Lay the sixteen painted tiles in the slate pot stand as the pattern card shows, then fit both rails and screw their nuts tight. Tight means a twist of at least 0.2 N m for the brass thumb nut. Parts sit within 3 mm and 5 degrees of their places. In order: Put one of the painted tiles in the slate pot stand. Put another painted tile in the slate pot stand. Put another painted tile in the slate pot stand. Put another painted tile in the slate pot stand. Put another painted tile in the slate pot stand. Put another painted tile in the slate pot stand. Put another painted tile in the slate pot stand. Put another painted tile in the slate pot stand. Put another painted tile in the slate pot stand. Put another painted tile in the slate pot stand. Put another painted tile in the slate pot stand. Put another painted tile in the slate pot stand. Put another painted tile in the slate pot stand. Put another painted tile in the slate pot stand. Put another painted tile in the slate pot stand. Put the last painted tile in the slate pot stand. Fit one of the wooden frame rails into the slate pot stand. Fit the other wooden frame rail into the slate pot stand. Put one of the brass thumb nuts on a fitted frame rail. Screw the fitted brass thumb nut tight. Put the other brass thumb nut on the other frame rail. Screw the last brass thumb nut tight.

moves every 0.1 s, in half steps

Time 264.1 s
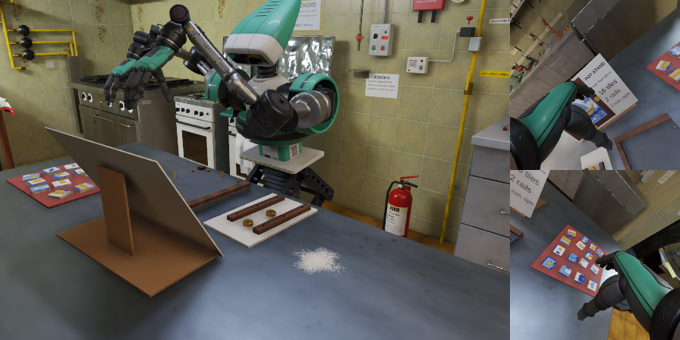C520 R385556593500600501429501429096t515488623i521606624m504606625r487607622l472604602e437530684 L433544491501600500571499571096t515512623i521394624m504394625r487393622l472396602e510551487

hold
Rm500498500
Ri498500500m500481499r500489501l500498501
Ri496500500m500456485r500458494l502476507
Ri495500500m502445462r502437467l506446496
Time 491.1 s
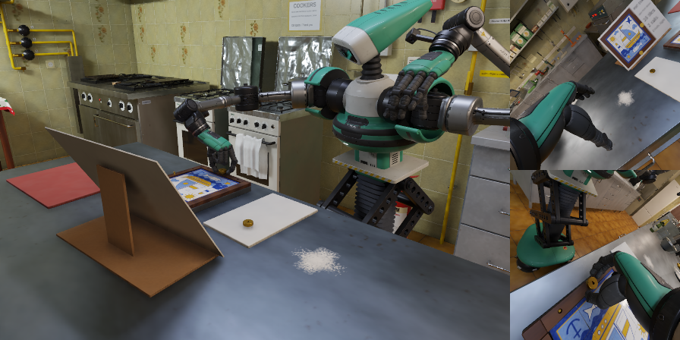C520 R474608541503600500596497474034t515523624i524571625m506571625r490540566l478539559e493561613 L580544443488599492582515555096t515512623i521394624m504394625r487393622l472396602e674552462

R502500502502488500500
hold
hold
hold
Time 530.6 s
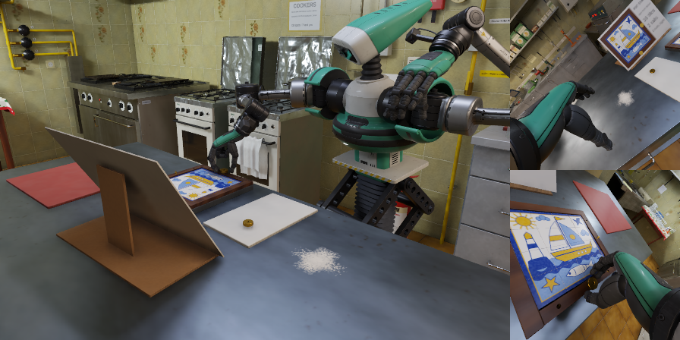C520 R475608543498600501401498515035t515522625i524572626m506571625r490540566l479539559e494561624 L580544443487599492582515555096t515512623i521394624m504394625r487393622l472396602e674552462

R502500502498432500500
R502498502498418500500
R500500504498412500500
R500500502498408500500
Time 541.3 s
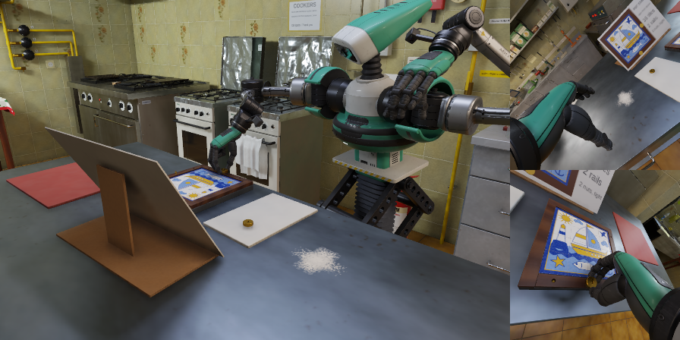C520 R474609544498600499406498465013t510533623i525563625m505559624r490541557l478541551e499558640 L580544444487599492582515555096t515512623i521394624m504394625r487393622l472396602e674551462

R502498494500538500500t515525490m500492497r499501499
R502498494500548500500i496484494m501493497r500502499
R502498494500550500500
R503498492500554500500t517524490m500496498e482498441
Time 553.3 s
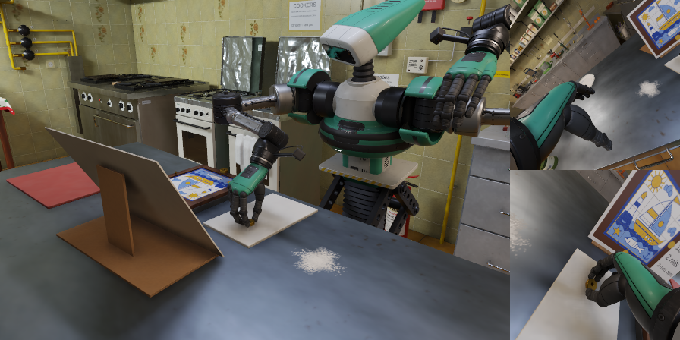C520 R496614462499600498429498430019t515527624i524561625m507562625r490540564l479539558e478561558 L594544426490599489569515571096t515512623i521394624m504394625r487393622l472396602e682551464

R500478500r500500497l501501497
R499456504499498502500r500500497
R489444516499488502500m499494498r500500497l500500498
R476442533500476500500i499495499r500501497l500500498
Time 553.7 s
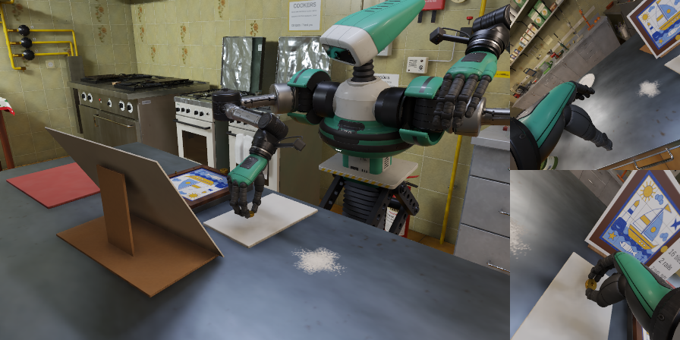C520 R495606463498600498432497427019t515527624i524560625m507562626r490540561l479540555e477558561 L594544426489599489569515571096t515512623i521394624m504394625r487393622l472396602e682551464

R456452560500460500500
R439468582500444500500t501512497i499494499m500494498r500501497l500501498e477490633
R429484596500434500500t501513497i499493498m500493498l500501498e488496644
R425492601498430499500t501514496m500493497r500501498e503504636
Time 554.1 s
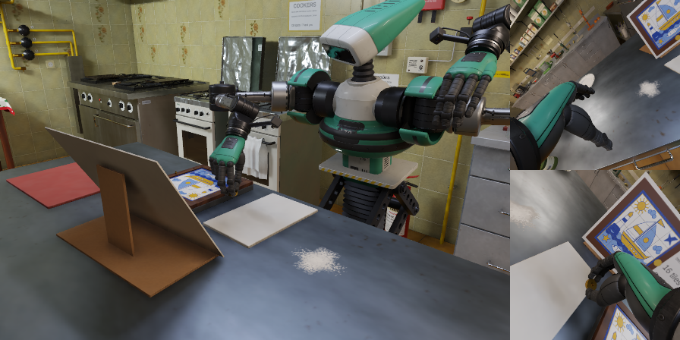C520 R483599479499600498464498407018t515527624i524560626m506561626r490541557l478541552e472555586 L594544426489599489569515571096t515512623i521394624m504394625r487393622l472396602e682551464

R424498599500430500500l500501499e513510616
R425498595500432500500r500501499e518508590
R425502597501432498500r500501499e517510565
R424502599501430498500e513508543
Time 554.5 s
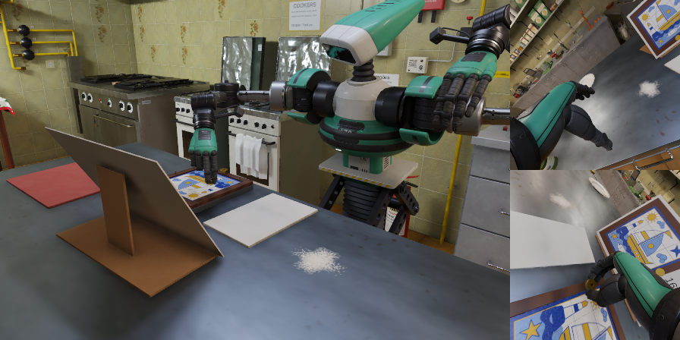C520 R467599499500600498514498401018t515528624i524560626m506561626r490542556l478542551e475557607 L594544426489599489569515571096t515512623i521394624m504394625r487393622l472396602e683551464

R423502601500428500500e507506521
R423500601500428500500e501506502
R423500601502428499500e495504482
R426502599504428499500e489500466
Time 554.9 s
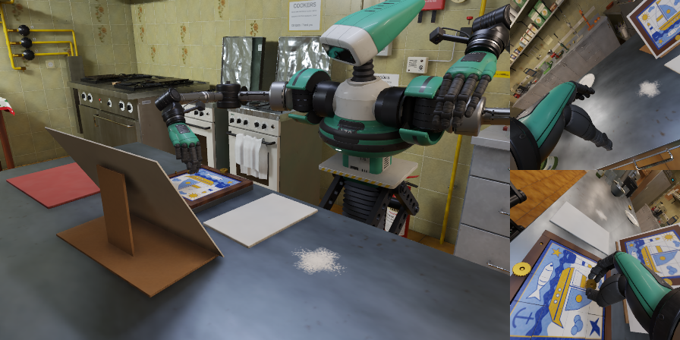C520 R451599521502600498563497422008t516534623i523556625m506558624r490542556l478542551e476559609 L594544426489599489569515571096t515512623i521394624m504394625r487393622l472396602e683551464

R429504594504432501500t500508498i499496499m500495499r499501500
R434510587504436501500
R450520567502452499500t499493504i501501502m500501503r500498510l501497508
R471530542502468499500t499495503i501500501m500499502
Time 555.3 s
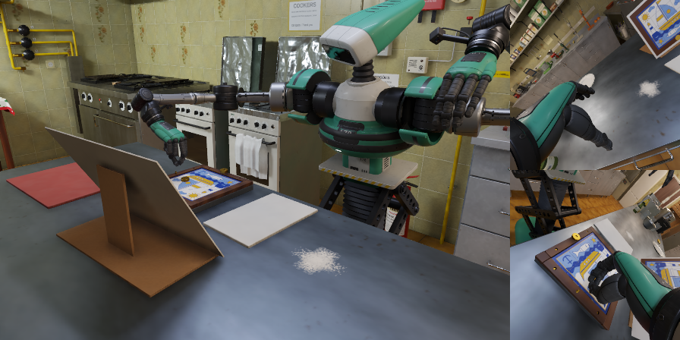C520 R437601539503600498590497456000t516540622i523554624m506553624r490542558l478541553e474559600 L594544426490599489569515571096t515512623i521394624m504394625r487393622l472396602e682551464

R488522520t499498503i501498501m500498502l501498507
Rt500503501i500496500m500496500
Rt500505500i500497500
Rt500506500
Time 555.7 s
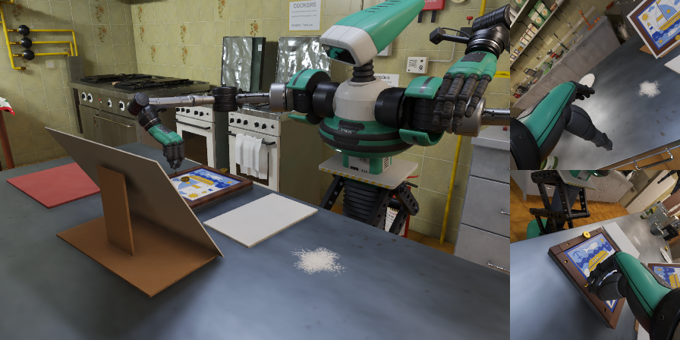C520 R435604541503600499593497462000t515539625i524551625m506551625r490541566l479539560e473560598 L594544426490599489569515571096t515512623i521394624m504394625r487393622l472396602e682551464

R500500500500500500500t500503500i501502501
Rt499490502i502516503m499493492
Rt500478503i498535503m499487475
Rt498460500i495542500m500490459
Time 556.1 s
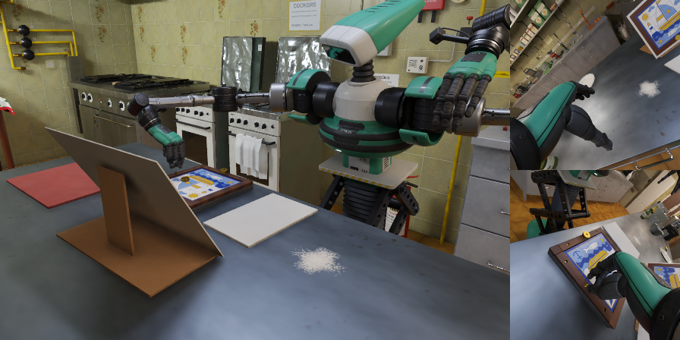C520 R435604541503600499593497462008t515531627i525567629m505543615r490541566l479539560e473560598 L594544426490599489569515571096t515512623i521394624m504394625r487393622l472396602e682551464

Rt500457496i492537496m501499462
Rt501469496i495523495
Rt501483496i495511496
Rm500502497
